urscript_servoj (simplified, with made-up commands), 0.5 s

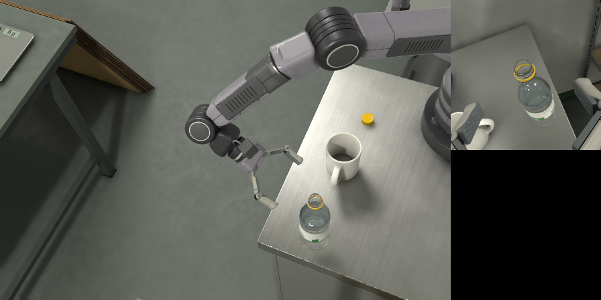R joints 35 66 59 39 103 37, 450 -169 224, -16 85 -49, 99 17 -2, 92. Camera 825 152 1230, -31 -40 -86, -64 76 -12
servoj([0.6141, 1.1538, 1.0270, 0.6751, 1.7976, 0.6533])
rq_move(0)

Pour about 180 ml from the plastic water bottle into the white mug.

servoj([0.6181, 1.2357, 0.9967, 0.7042, 1.8089, 0.6204])
